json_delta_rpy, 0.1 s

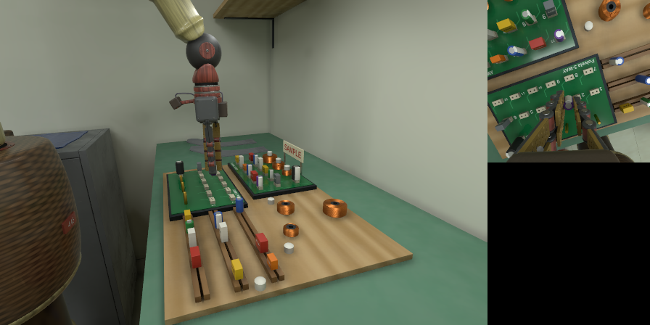R 545 64 104, 0 -1 -100, -18 -98 1, 15. Camera 511 -604 325, 16 94 -31, 98 -18 -4

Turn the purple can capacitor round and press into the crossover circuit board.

{"arm": {"position": {"x": 0.9, "y": 11.5, "z": 0.0}, "rotation": {"roll": 0.1, "pitch": 0.1, "yaw": 8.6}, "grip": 0.00}}
